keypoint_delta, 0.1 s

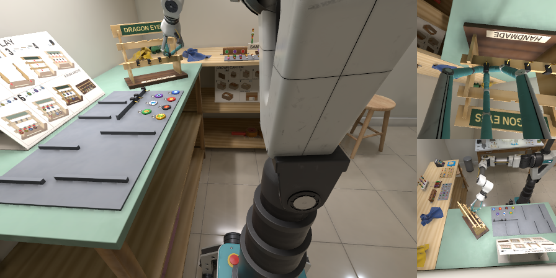R -209 191 1039, -28 73 63, -96 -25 -14, 10, tips 0 -14 198, 10 6 199, -6 4 197. Base. Camera 1143, -3 58 82, 100 5 0

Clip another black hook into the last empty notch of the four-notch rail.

R500507500491497499510502501t500504499i496495498m500500500 B500500500
